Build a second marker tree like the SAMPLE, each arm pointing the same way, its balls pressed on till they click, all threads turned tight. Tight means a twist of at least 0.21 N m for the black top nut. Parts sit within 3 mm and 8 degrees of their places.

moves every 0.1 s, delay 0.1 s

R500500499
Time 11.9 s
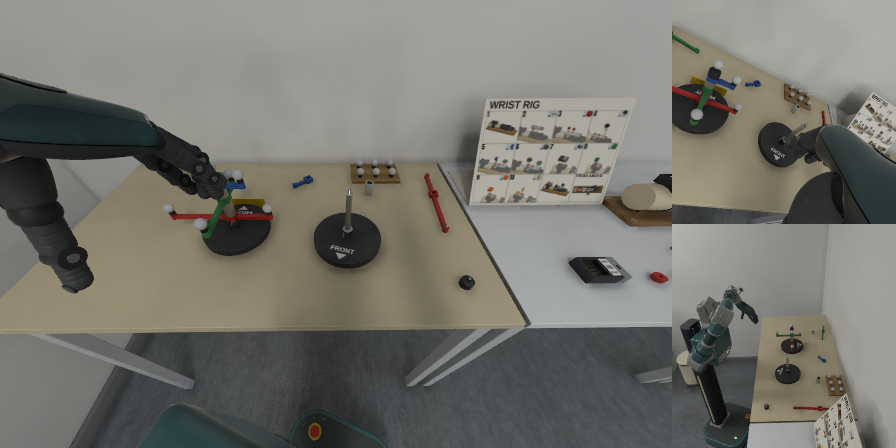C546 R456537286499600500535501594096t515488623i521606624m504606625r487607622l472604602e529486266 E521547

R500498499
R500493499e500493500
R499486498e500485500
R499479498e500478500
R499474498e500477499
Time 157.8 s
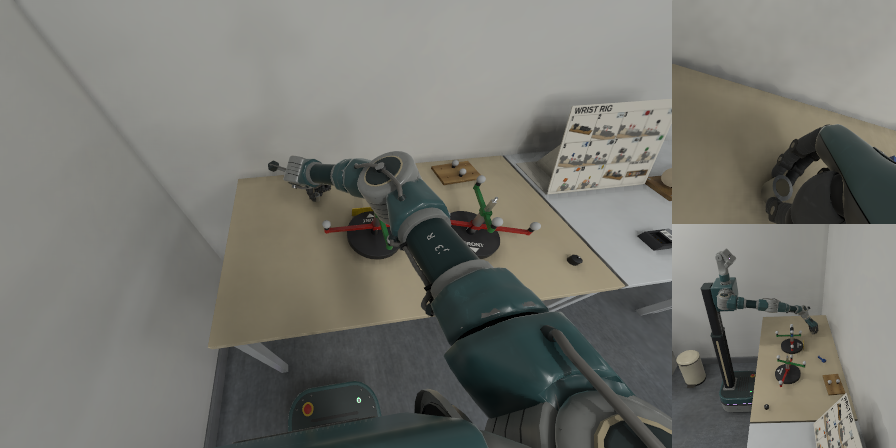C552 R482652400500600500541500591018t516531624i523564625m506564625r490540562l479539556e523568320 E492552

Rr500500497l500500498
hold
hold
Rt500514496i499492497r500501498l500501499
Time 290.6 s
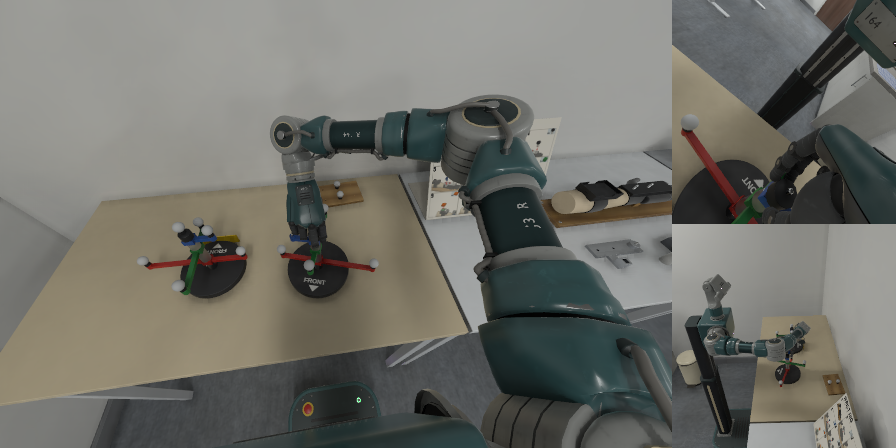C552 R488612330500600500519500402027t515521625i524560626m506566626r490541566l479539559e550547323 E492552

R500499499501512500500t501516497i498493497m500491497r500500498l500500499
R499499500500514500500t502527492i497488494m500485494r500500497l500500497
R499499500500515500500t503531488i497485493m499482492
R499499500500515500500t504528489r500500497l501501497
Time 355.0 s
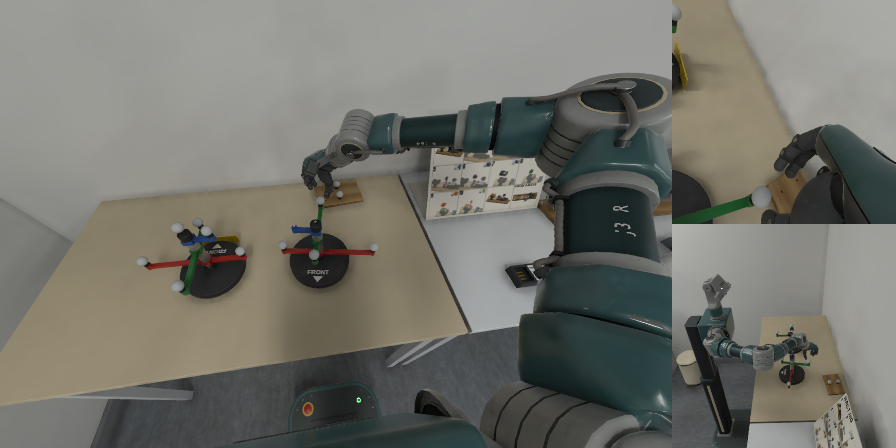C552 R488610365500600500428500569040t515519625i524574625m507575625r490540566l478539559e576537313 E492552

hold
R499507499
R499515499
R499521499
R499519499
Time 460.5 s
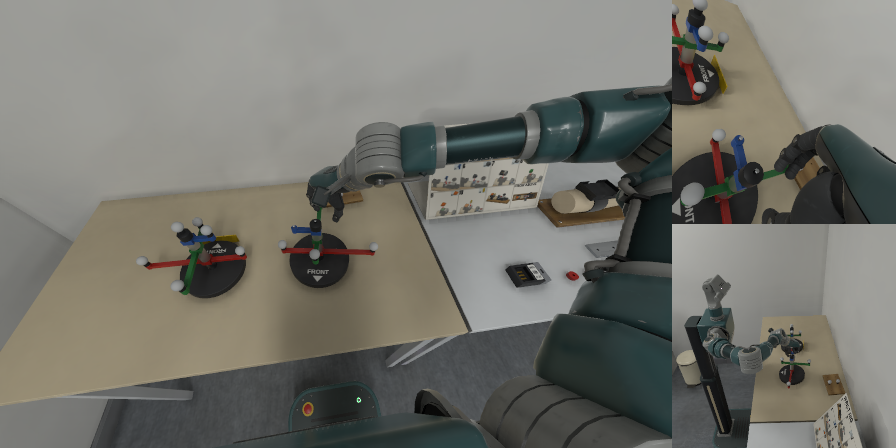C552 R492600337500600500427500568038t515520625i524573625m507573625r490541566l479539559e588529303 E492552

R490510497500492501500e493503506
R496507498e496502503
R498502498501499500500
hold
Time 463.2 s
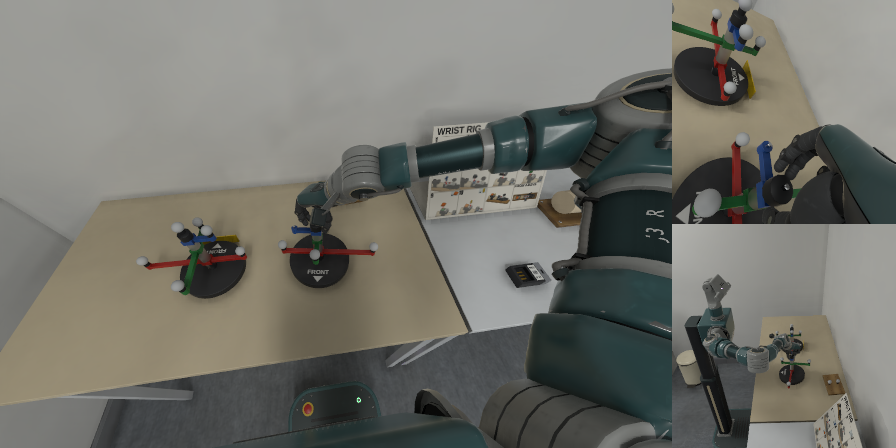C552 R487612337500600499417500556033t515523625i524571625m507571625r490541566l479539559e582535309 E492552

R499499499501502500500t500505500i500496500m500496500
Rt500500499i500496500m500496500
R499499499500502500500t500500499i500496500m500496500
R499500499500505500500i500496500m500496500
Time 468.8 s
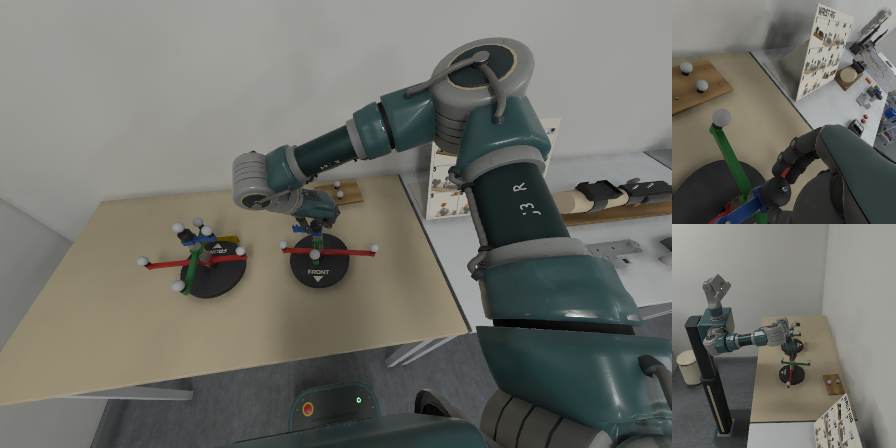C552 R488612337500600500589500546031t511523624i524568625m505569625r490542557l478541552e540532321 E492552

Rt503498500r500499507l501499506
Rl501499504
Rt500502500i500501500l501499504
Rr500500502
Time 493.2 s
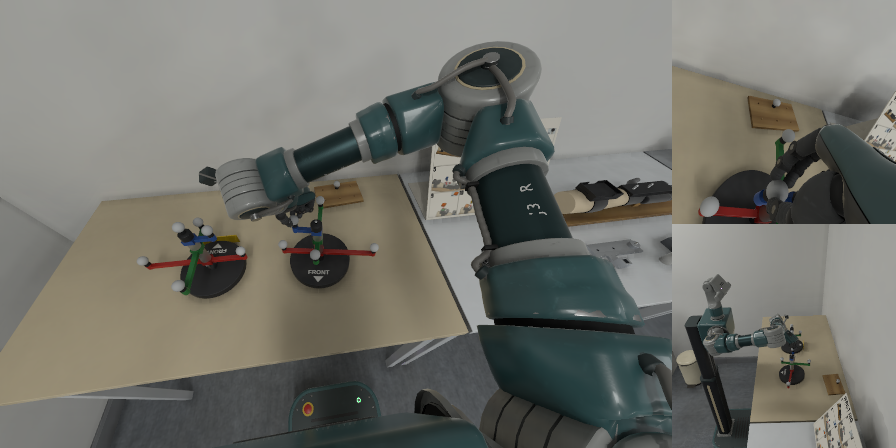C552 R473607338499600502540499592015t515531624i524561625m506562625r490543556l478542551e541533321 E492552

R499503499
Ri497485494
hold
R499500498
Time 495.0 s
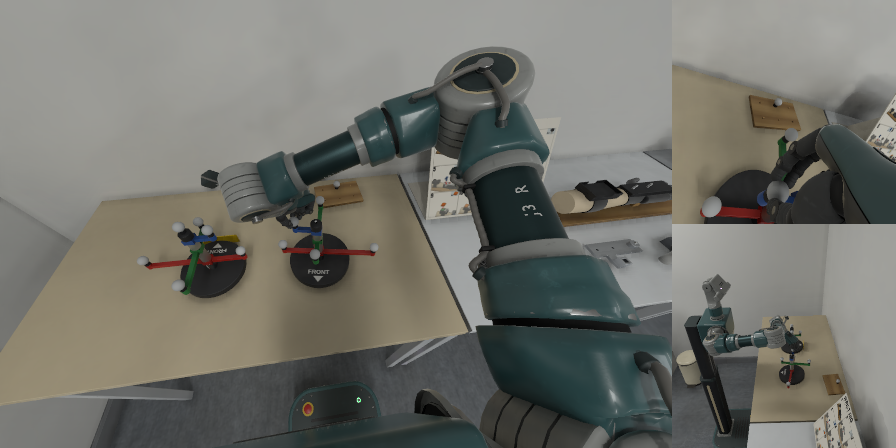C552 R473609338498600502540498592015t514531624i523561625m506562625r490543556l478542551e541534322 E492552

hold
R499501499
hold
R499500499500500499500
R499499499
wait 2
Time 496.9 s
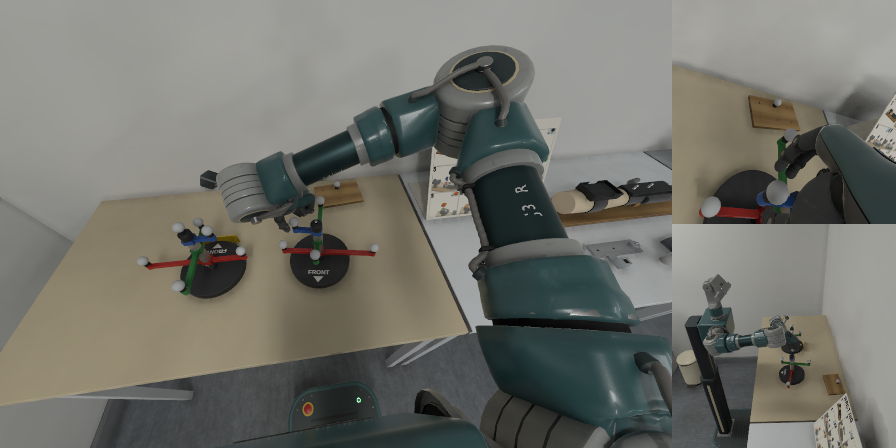C552 R473608338499600503540498592039t515519624i523574625m506574625r490541561l478540556e541534321 E492552

Rr500501503
R500499498r500500502
Rl501500501
Rr500499501
R499496499r500499501l501499501
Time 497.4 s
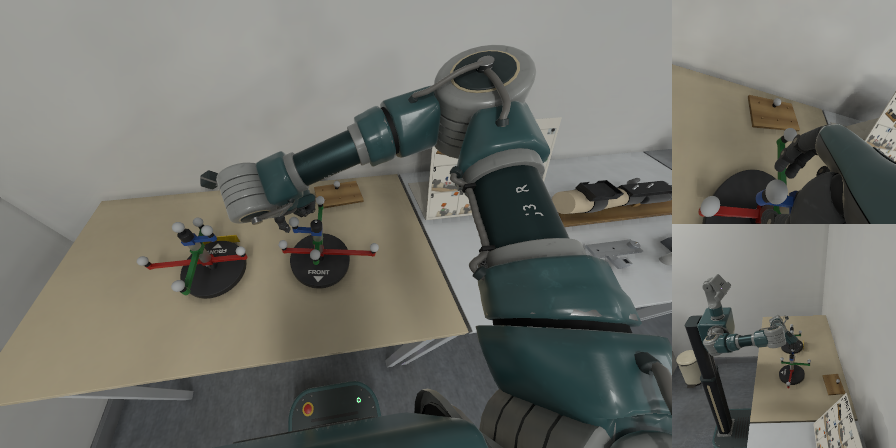C552 R474608338499600503540498592040t515519624i523574625m507575625r490541564l478540558e541534321 E492552

R498486499
R499478504
R501479519r500500501
R503489537
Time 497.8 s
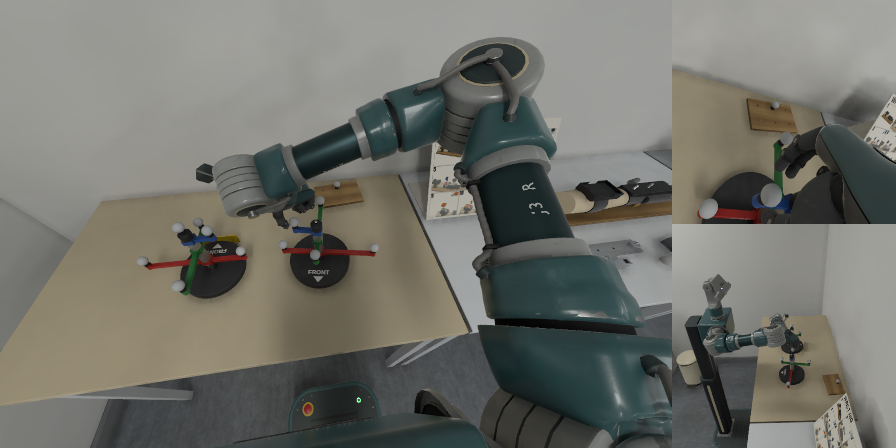C552 R473604338499600503540498592040t515519624i523574625m507575625r490540565l479539559e542531320 E492552

R506503553
R509513560
R512519561500501499500
R514520560
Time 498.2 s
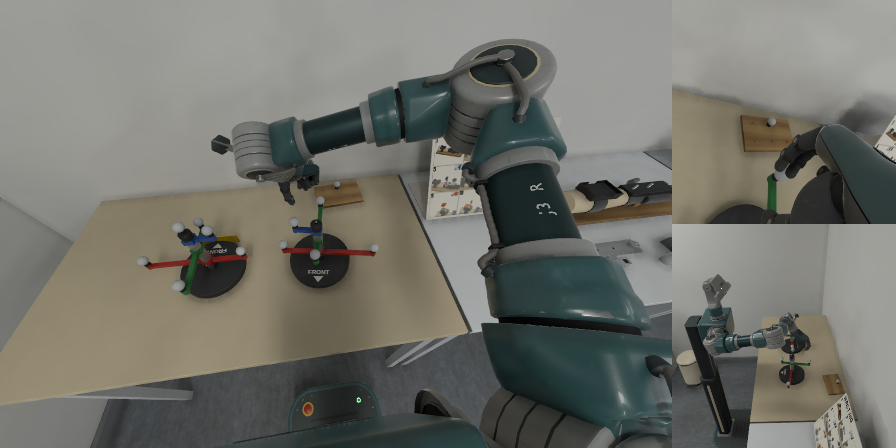C552 R476603357499600502540499592040t515519624i523574625m507575625r490540566l479539559e545533321 E492552

R517521558500500500500
R520521558
R523522557
R525523556500500500500
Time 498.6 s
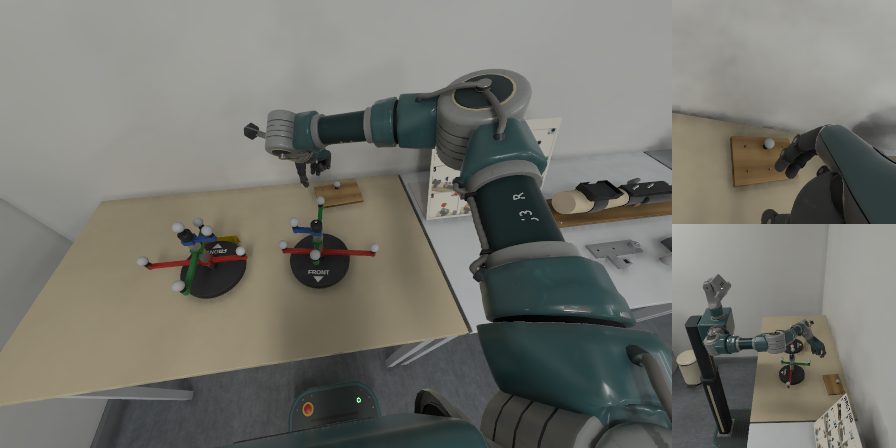C552 R483612381500600501541500591040t515519624i523574625m507575625r490540566l479539559e545541322 E492552

R527525554
R527526550
R525528542
R520527532
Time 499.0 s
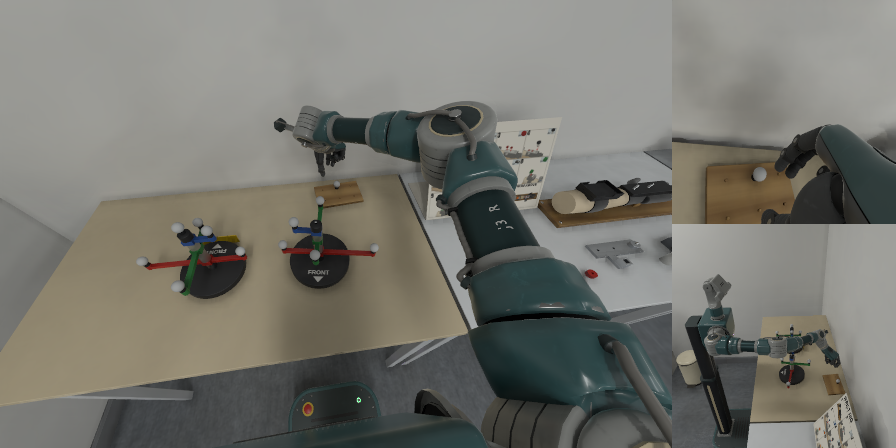C552 R494622403500600499541501591040t515519624i523574625m507575625r490540566l479539559e541551323 E492552

R513525520
R506520510
R501511502
hold
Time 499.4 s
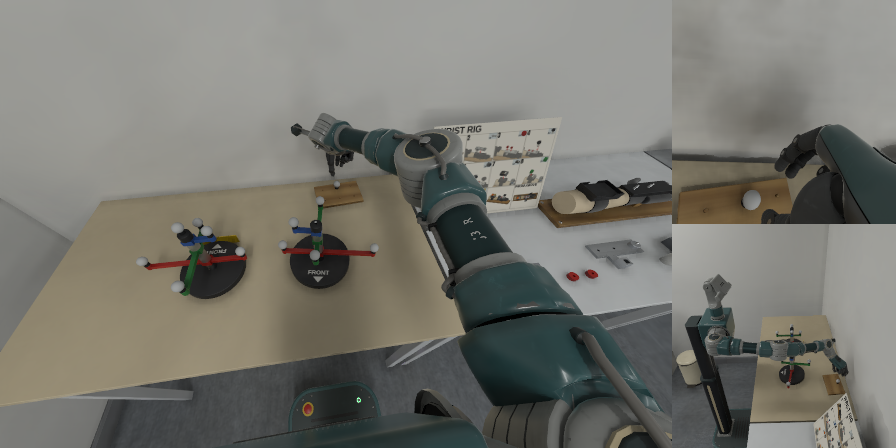C552 R500632413500600500541500591040t515519624i523574625m507575625r490540566l479539559e535560323 E492552

hold
R500500498
hold
R500505498
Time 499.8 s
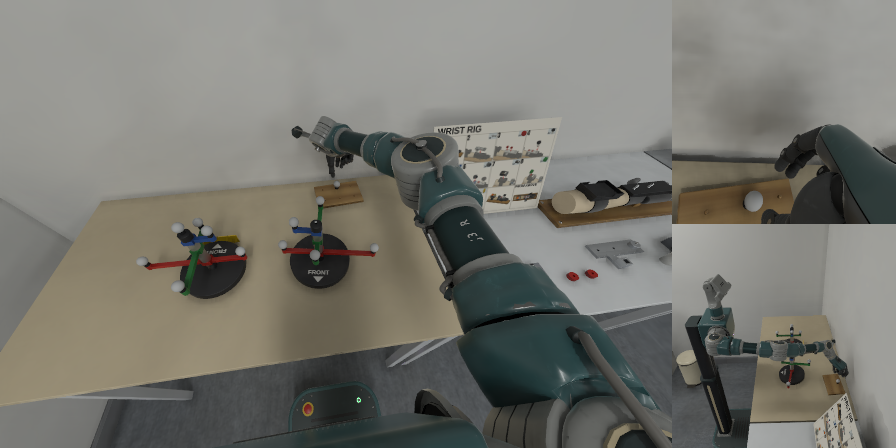C552 R500633414500600501541500591040t515519624i523574625m507575625r490540566l479539559e535561323 E492552

R500511498
R500520498
R500525498499500499500
R500526497
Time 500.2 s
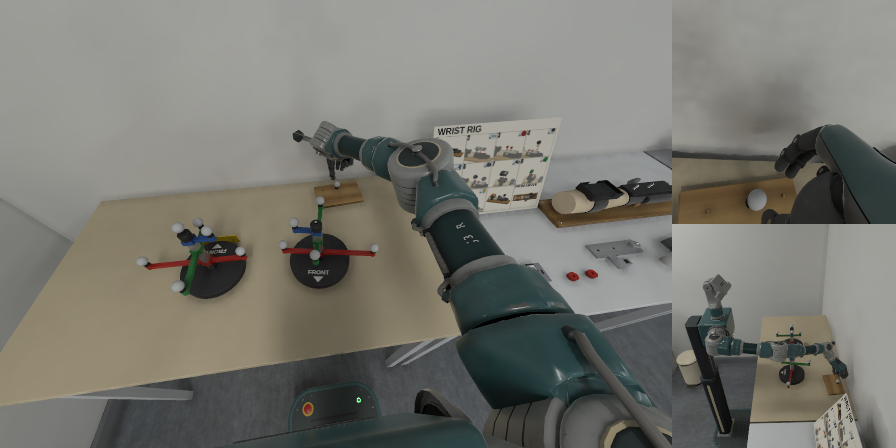C552 R501637414500600500541500591040t515519624i523574625m507575625r490540566l479539559e533564322 E492552

R499522498500500500500
R499517498
R499512497
R499506497
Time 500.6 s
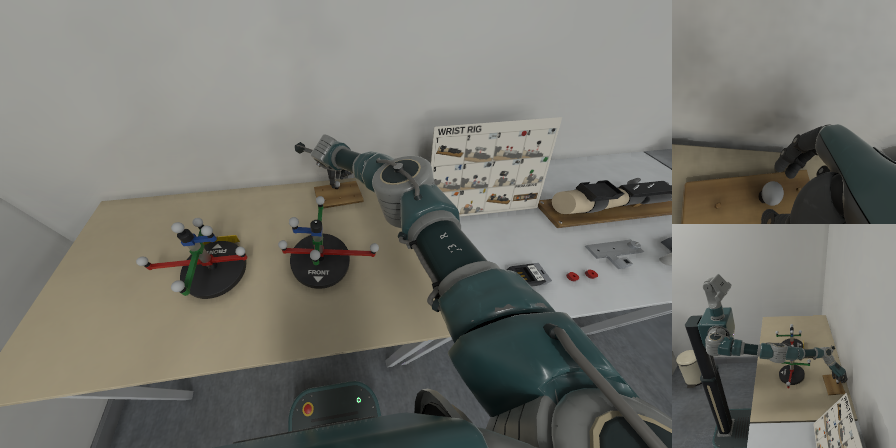C552 R501647414500600499541501591040t515519624i523574625m507575625r490540566l479539559e528571321 E492552

hold
hold
hold
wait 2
R501498497
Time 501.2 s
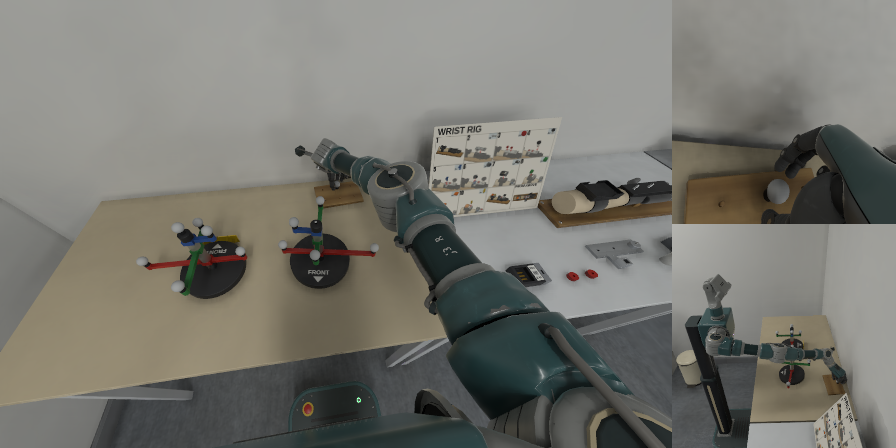C552 R501649414500600500541500591040t515519624i523574625m507575625r490540566l479539559e527572320 E492552

R501497496
hold
hold
hold
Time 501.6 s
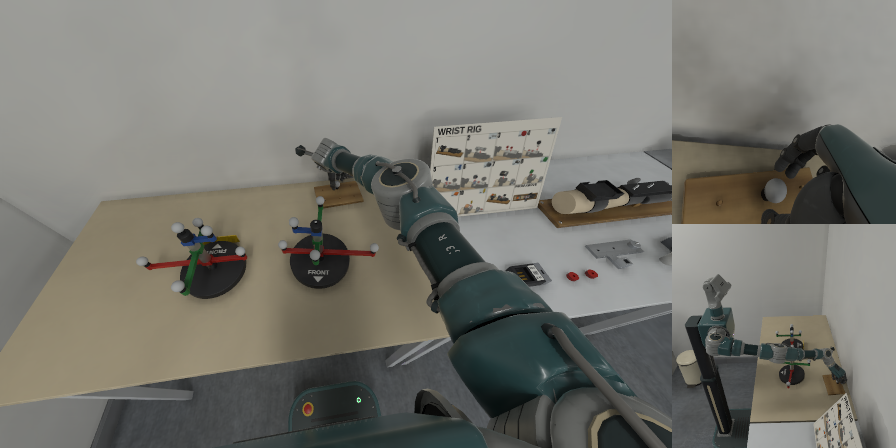C552 R501648414500600500541500591040t515519624i523574625m507575625r490540566l479539559e528572321 E492552

Rt500503500i500498500m500498500
Rt500505500i500496500m500495500
R500499497i500496500
Rt500504500i500495500m500495500
Rt500504500i500496500m500495500
Ri500495500m500495500
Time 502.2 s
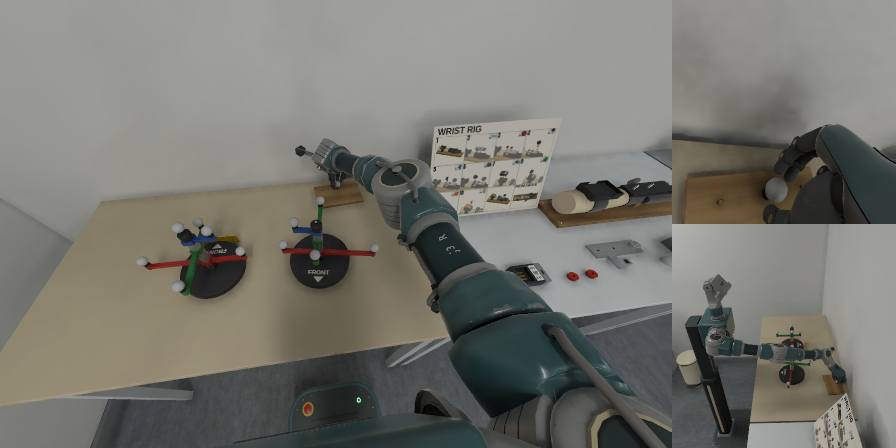C552 R501648413500600500541500591030t515524624i523569625m507569625r490540566l479539559e528572321 E492552

Rt500504500i500495500m500495500
Rt500504500i500495500m500495500
Rt500504500i500495500m500495500
Rt500499500i501500500m500495500
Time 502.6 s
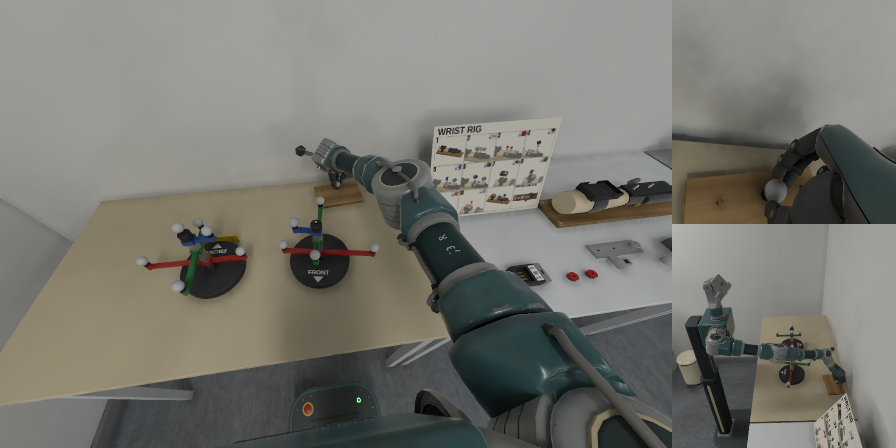C552 R501648413500600500541500591020t515528624i523564626m507563625r490540566l479539559e528572321 E492552

Rt500506498i500497499m500498499r500500499
Rt501518495i499492497m499494497r500500497l500500498
Rt502522493i498490497m499493496
Rt502520494m499492496r500500497l501500497
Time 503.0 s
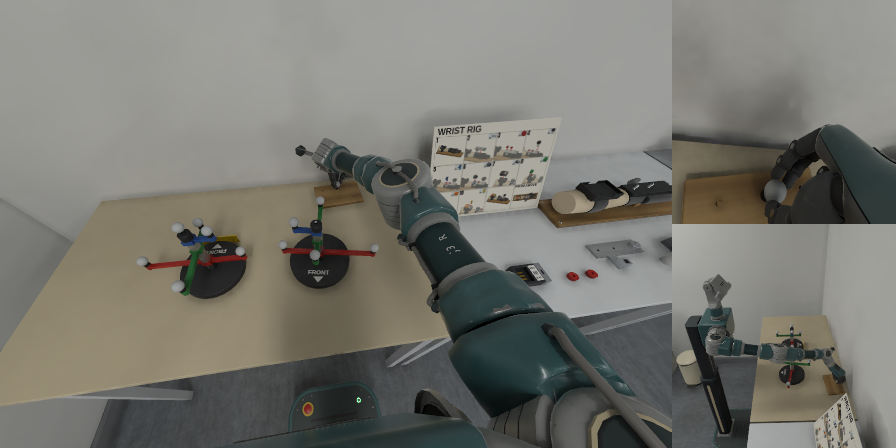C552 R501648413500600500541500591018t515529624i524562625m506561625r490540565l479539559e528572321 E492552

Rt502520494i498489497m500491496r500500497
Rl501501498
Rt502520493i498488496m500490496r500500497l500500498
Rt502521493l500500498
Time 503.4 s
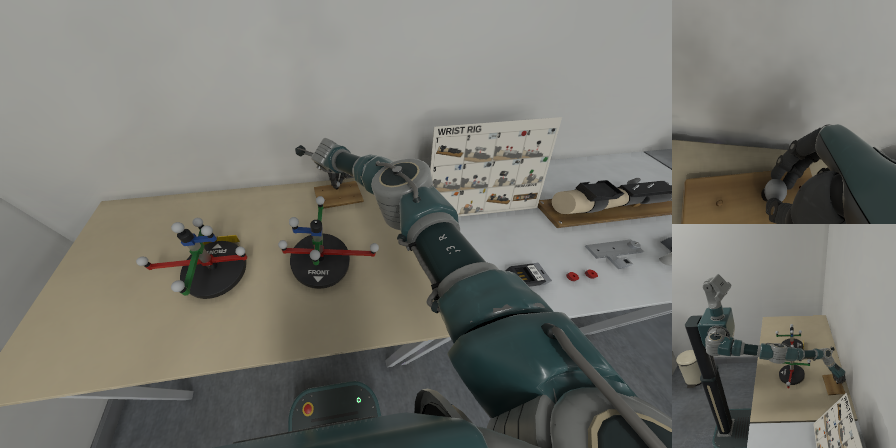C552 R501648413500600500541500591016t515530624i524562626m506561625r490540561l479540555e528572321 E492552

Rr500501497l500500498
Rt502522492r500501497l500501498
Rt502523492i498488496m499490495l500501498
Ri498487495m499489495r500501498
Rt503524491l500501499
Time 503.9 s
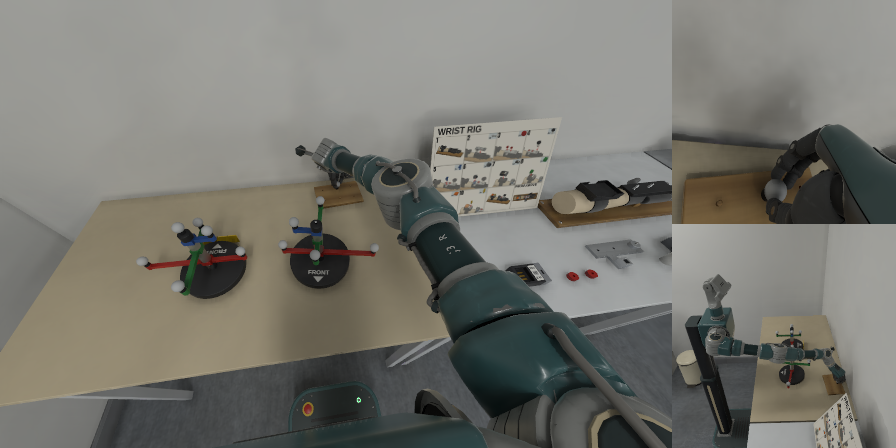C552 R501648413500600500541500591016t515530624i523562626m506561625r490541558l479540552e528572321 E492552

R499500497r500501499l500501499
Rt503525491r499501499
hold
Rt503527490i498485495m500488495r500501499
hold
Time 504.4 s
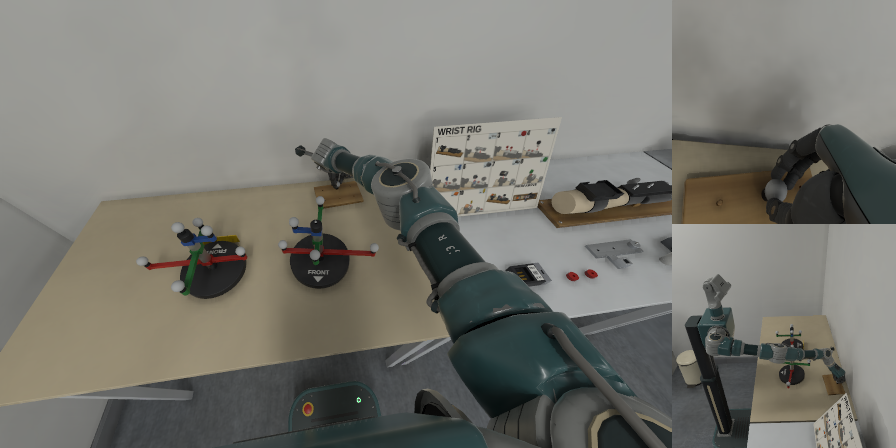C552 R501648413500600500541500591015t515531624i524562625m505561625r490542556l478542551e528572321 E492552

R499494497m500488494r500501500
R499484496
R497472490
R492464477500499500500
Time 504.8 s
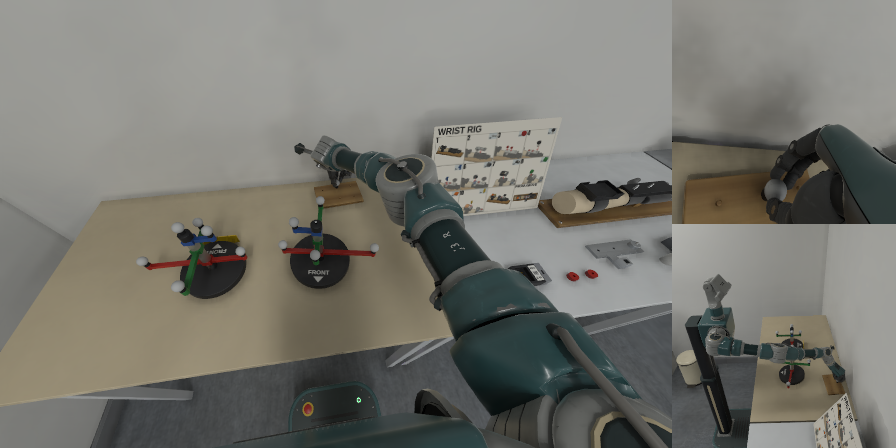C552 R501645413500600500541500591015t515531624i524562625m506561625r490543556l478542551e530570321 E492552

R487460464500497500500
R485459456500497500500
R485459452500497500500
R485460450499497500500
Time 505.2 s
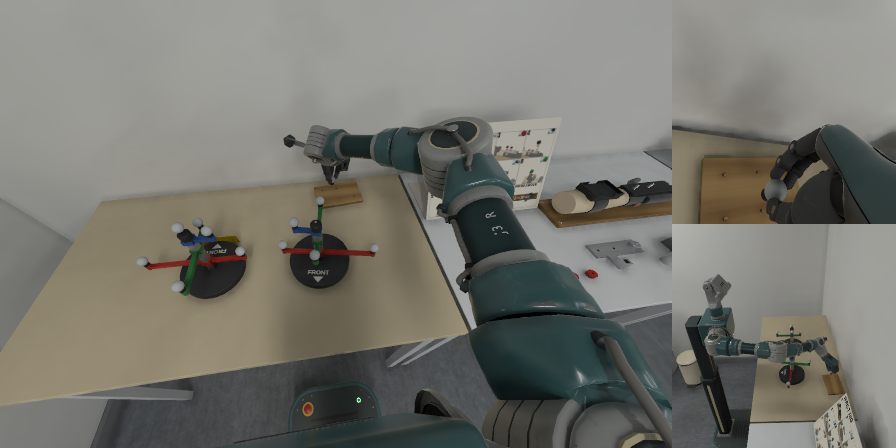C552 R496629399500600501538499593015t515531624i524562625m506561625r490543556l478542551e544555323 E492552

R485461449499497500500
R486462449499497499500
R488462449499497499500
R490461449499497500500
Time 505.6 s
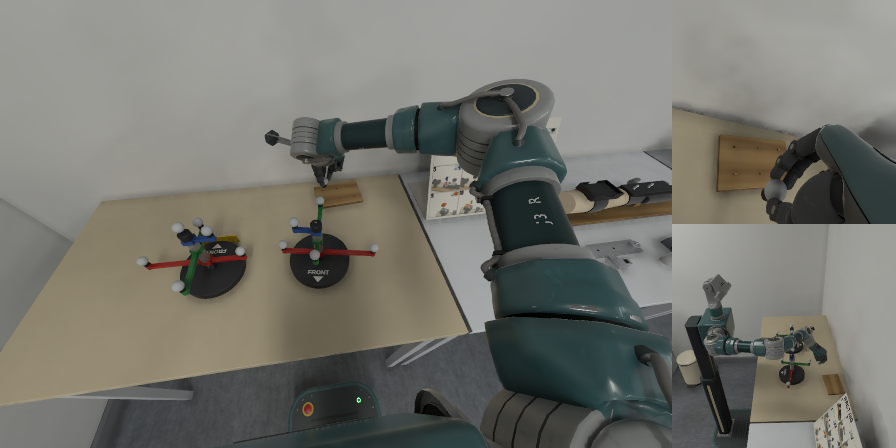C552 R490614379500600501534499594015t515531624i524562625m506561625r490543556l478542551e553542321 E492552

R492461448499496500500
R493462447499496500500
R494465445499496499500e508474491
R496468444499497499500e507474490
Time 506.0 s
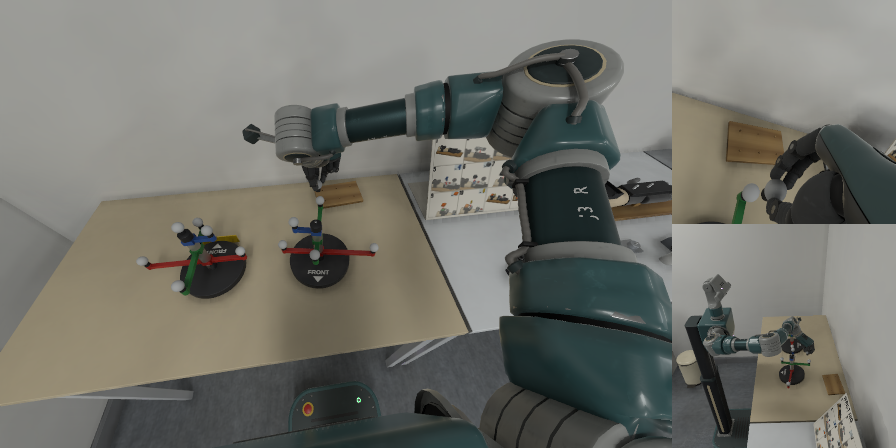C552 R487599359500600501529499596015t515531624i524562625m506561625r490543556l478542551e558532318 E492552

R497478446499497500500
R499494451499497500500
R500509463
R499518479
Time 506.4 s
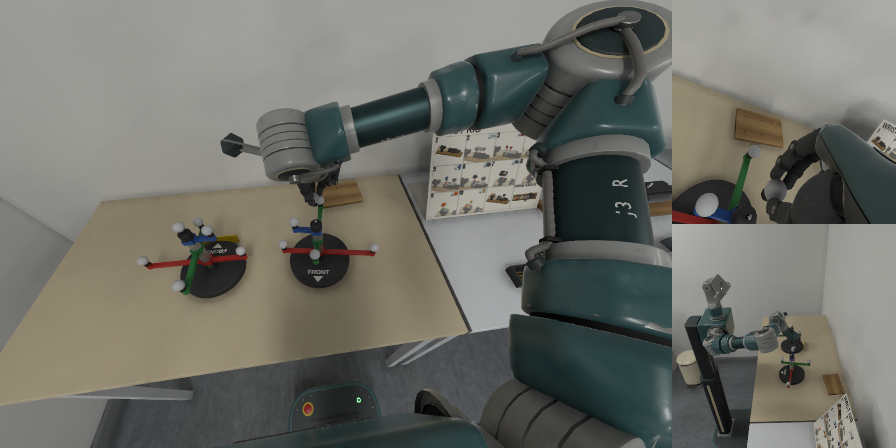C552 R487592339500600501525499597015t515531624i524562625m506561625r490543556l478542551e561524315 E492552

R498517492499499500500
R498509497499499500500
hold
hold
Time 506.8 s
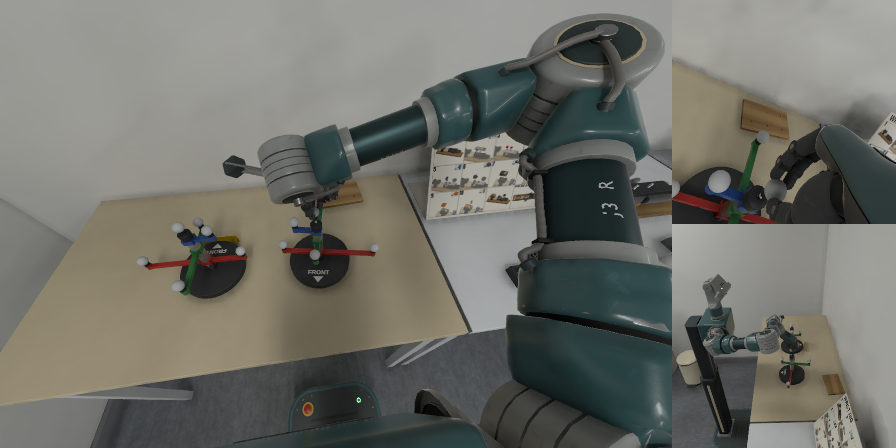C552 R487598336500600500524500597015t515531624i524562625m506561625r490543556l478542551e560526316 E492552

Rt504527489i497485494
hold
hold
R499500500
R498500501
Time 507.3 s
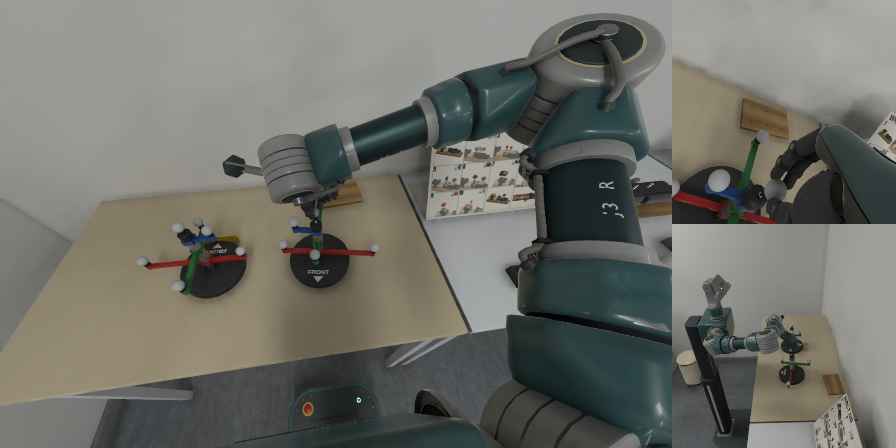C552 R487597336500600500524500597015t515531624i524562625m506561625r490543556l478542551e560526316 E492552

hold
hold
hold
R500502498
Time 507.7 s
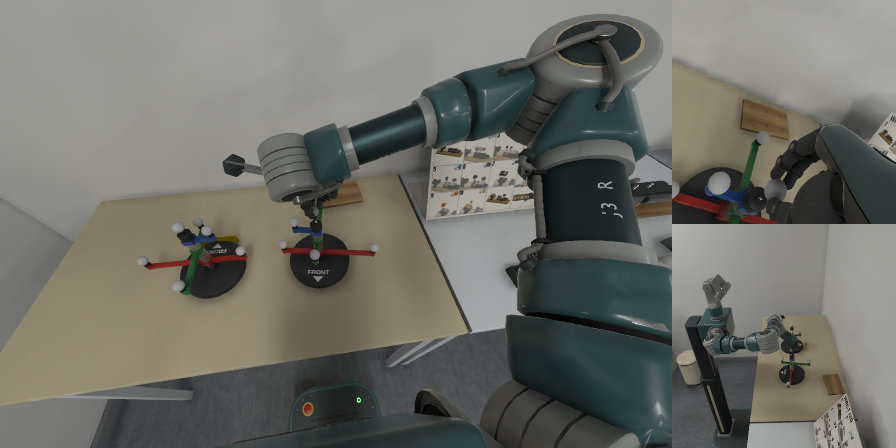C552 R487597336500600500524500597015t515531624i524562625m506561625r490543556l478542551e560527316 E492552

R501505498501500500500
R501507498
R500506499
R499505499
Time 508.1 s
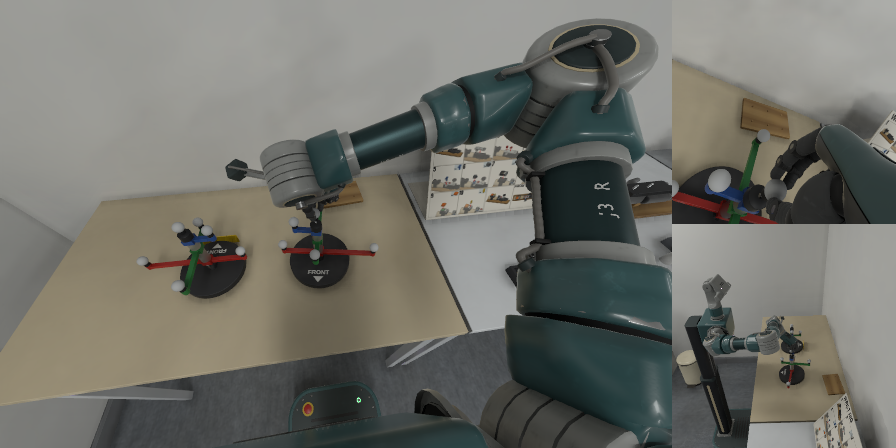C552 R487599336500600501524500597015t515531624i524562625m506561625r490543556l478542551e560527317 E492552

R499503499
R499502498
hold
hold
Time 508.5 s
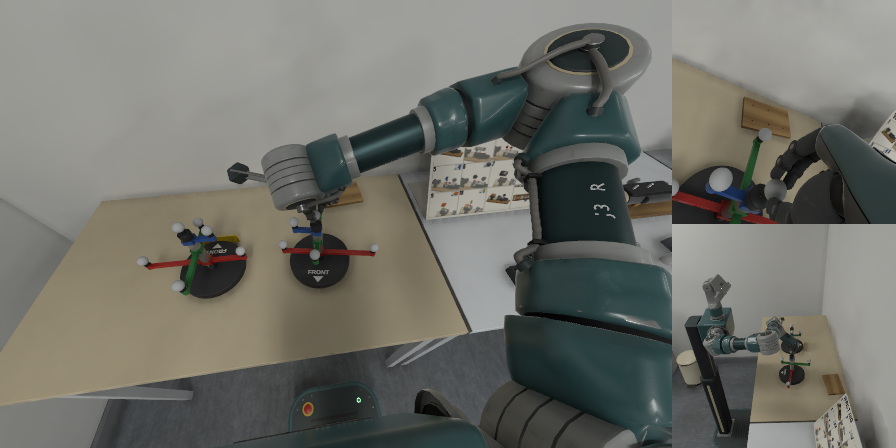C552 R487601336500600501524500597015t515531624i524562625m506561625r490543556l478542551e560528317 E492552

hold
R499500499
R499501500
R499502500
R499503499
R498504498
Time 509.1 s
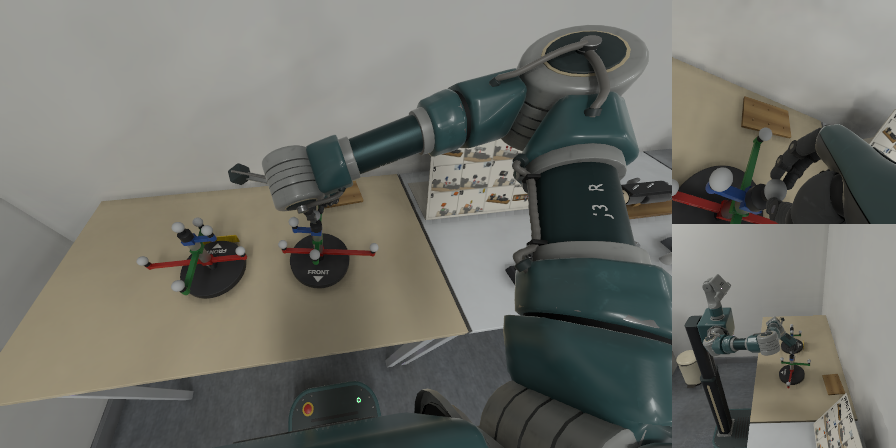C552 R487602337500600500524500597015t515531624i524562625m506561625r490543556l478542551e560529317 E492552

R498504498
R499503499
hold
hold
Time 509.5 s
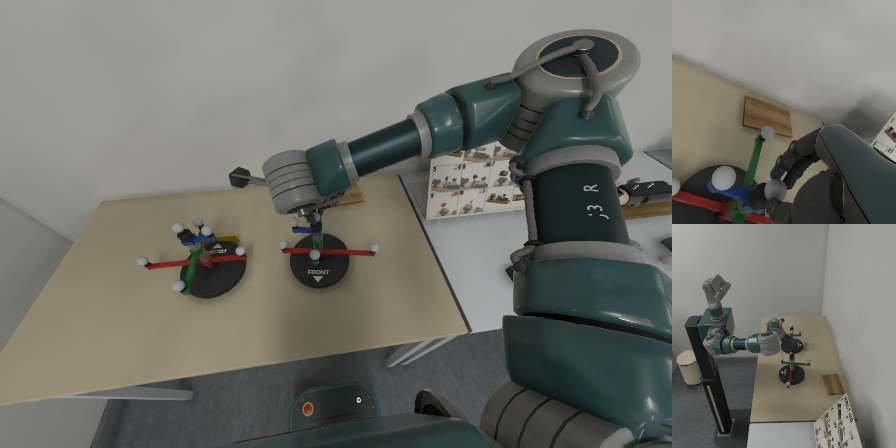C552 R487603337500600501524499597015t515531624i524562625m506561625r490543556l478542551e559530317 E492552

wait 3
R499502499
R499505499
R499507498
R499509498
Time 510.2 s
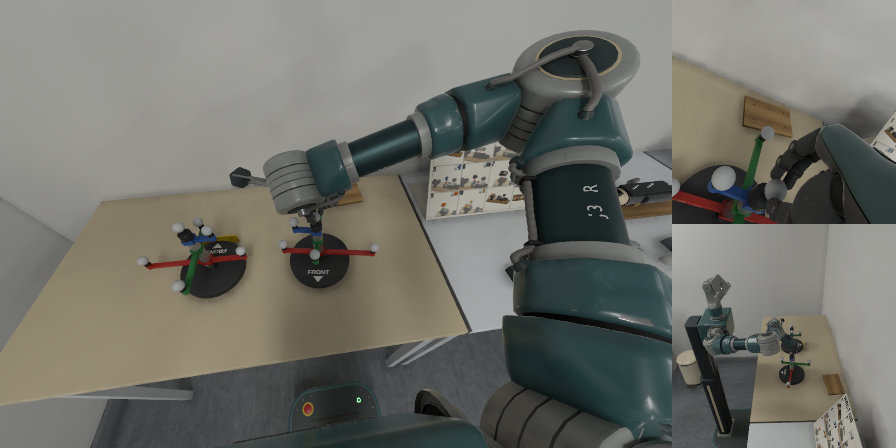C552 R487603337500600501524499597015t515531624i524561625m506561625r490543556l478542551e559530318 E492552

R499511499
R499512499
R499500499500500500500t503527489i497486495
hold
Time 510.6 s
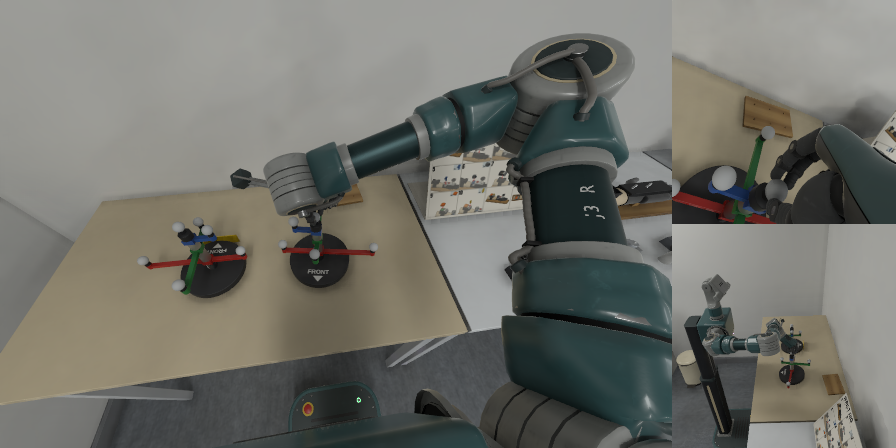C552 R487604338499600501524499597015t515530624i524561625m506560624r490543556l478542551e559531319 E492552

hold
hold
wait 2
R499500498500500499500
R499499498
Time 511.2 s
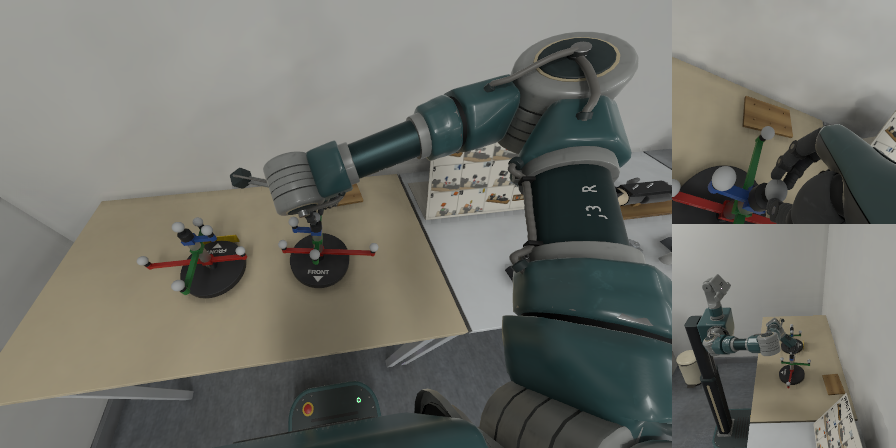C552 R487603337499600501524499597015t514531624i523562625m506561625r490543556l478542551e559530318 E492552

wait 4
R499499498
hold
hold
Rt502514496i499493498m500493497
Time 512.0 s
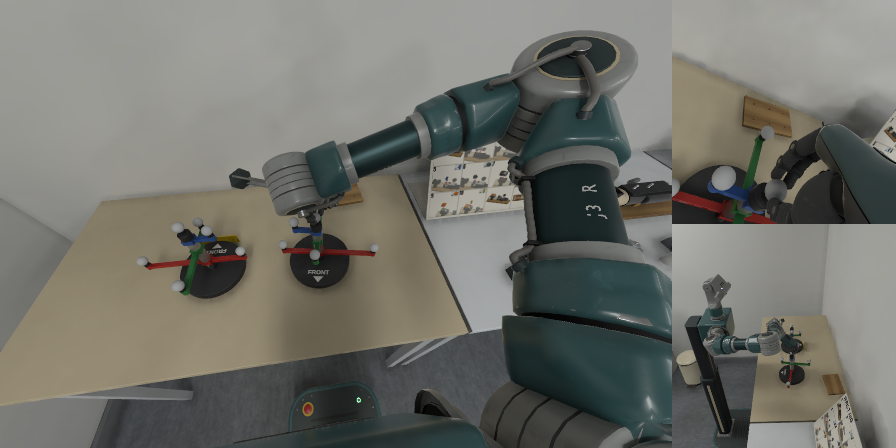C552 R487603336500600501524499597016t514531624i524562625m506561625r490543556l478542551e559530317 E492552

Rt500499500i500499500m500499500
Ri500501500m500501500
R499499498t500499500i500501500m500501500
Rt500499500i500502500m500502500
Rt500498500i499502500m500502500
Rt500492500i499508499m500509499r500498503l500499503
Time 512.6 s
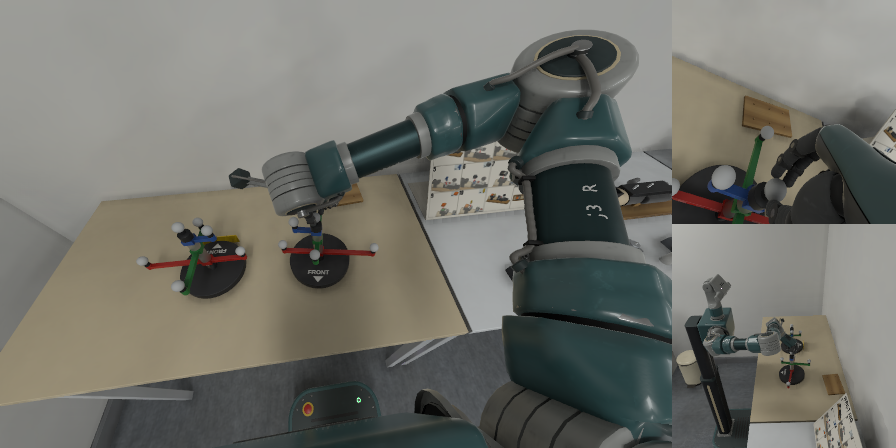C552 R487603336500600501524499597021t514529624i524565626m506564626r490543556l478542551e559530317 E492552

Rt500487500i500513499m500515499r500497504
Rt501483501i500517500m500518500r500498507l501498506
hold
Ri500506500r500500504l500500503
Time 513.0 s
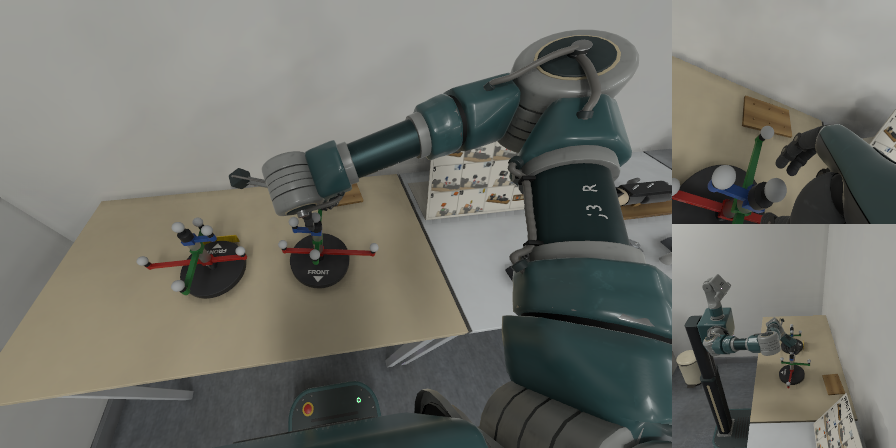C552 R487603336500600501524499597052t515514625i523581625m506581625r490540562l478540556e559530318 E492552

Rr500500502l500500502
Rr500500502
Rr500500502
Rl501500501
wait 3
R499495498
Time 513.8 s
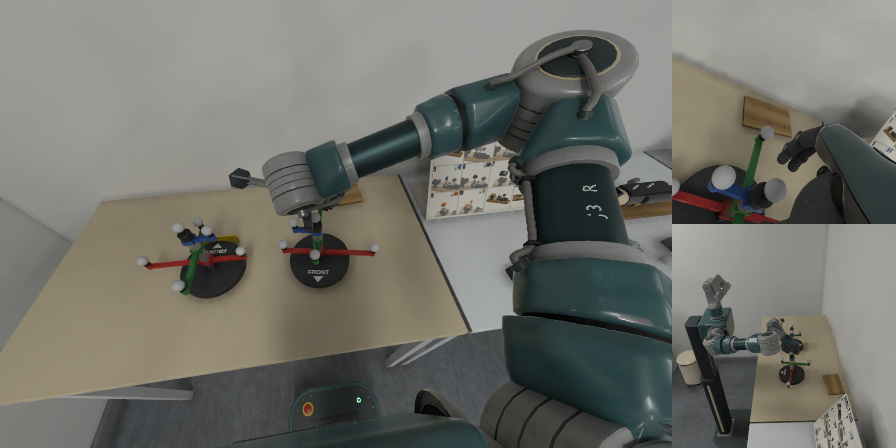C552 R487603336500600501524499597060t515509625i523584625m506584625r490540566l479539559e559530318 E492552

R499487498
R499476499
R499467499
R499462499499500500500
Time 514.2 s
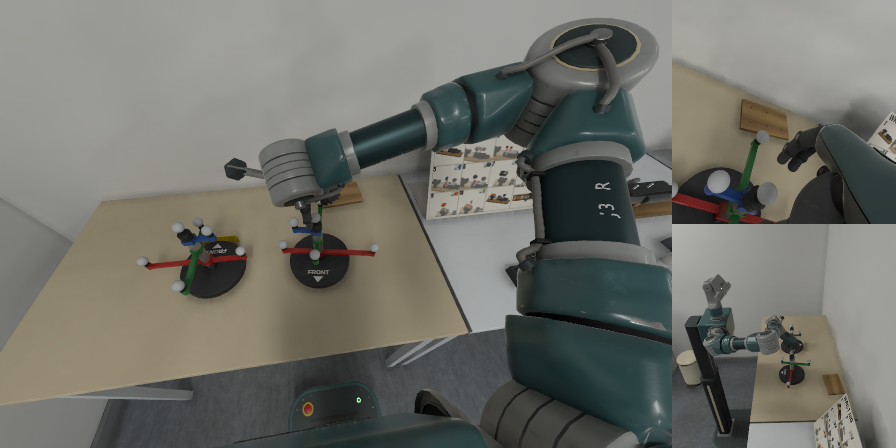C552 R487597336500600501524499597060t515509625i523584625m506584625r490540566l479539559e560527316 E492552

R499461498
R500467498499500500500
R500475497
R500485497
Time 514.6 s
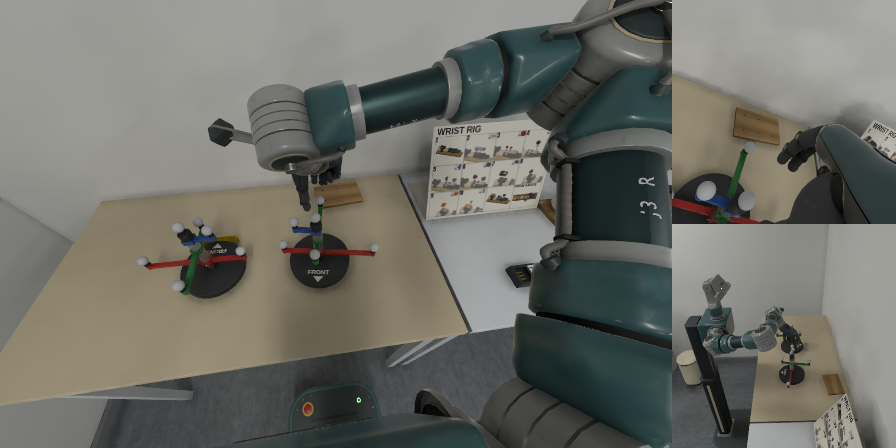C552 R488583336500600500524500597060t515509625i523584625m506584625r490540566l479539559e562520313 E492552

R499493498
hold
hold
hold
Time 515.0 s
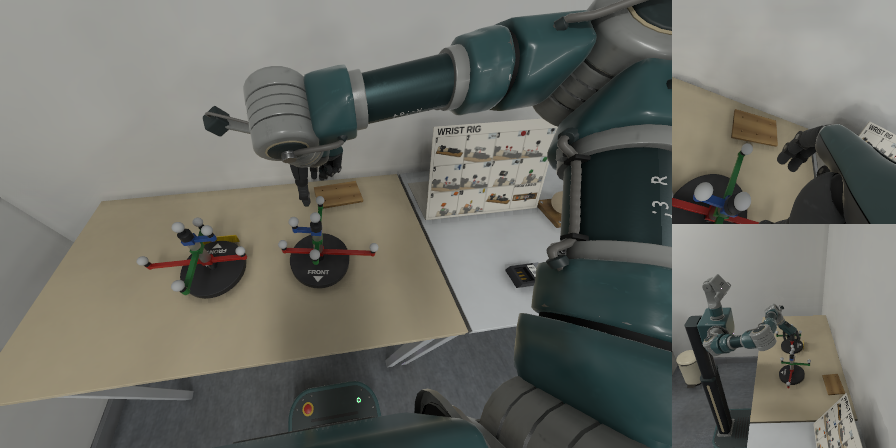C552 R488580336500600500524500597060t515509625i523584625m506584625r490540566l479539559e563519312 E492552

hold
hold
hold
hold
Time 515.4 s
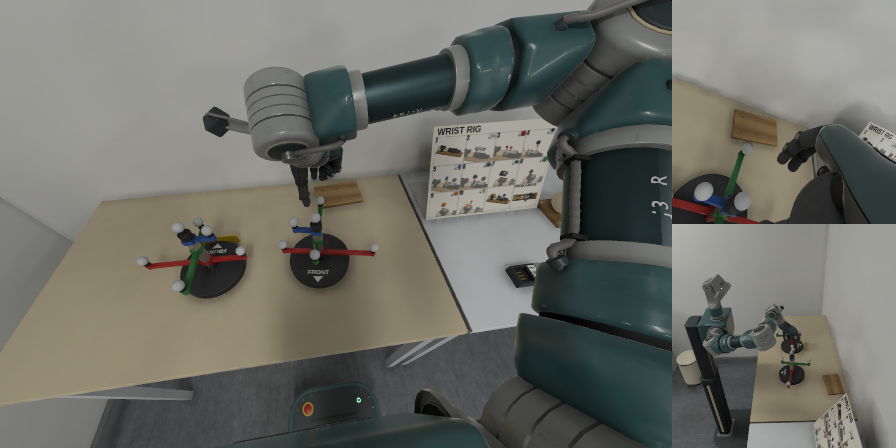C552 R488580336500600500524500597060t515509625i523584625m506584625r490540566l479539559e563519312 E492552

hold
hold
hold
hold
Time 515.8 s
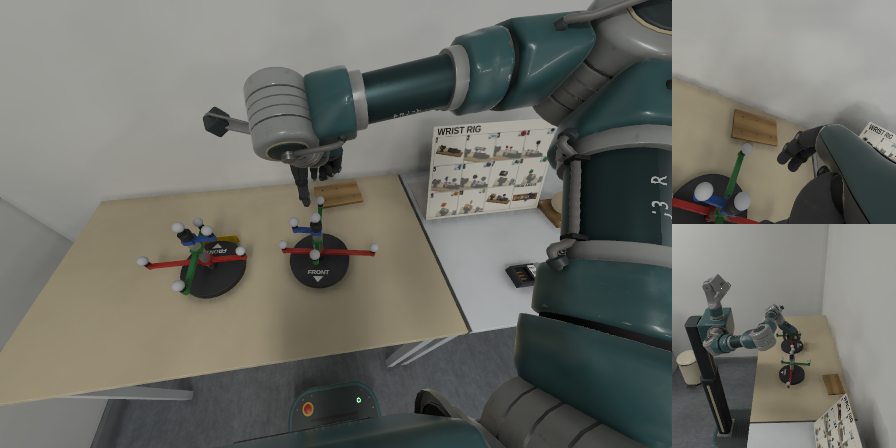C552 R488580336500600500524500597060t515509625i523584625m506584625r490540566l479539559e563519312 E492552

done
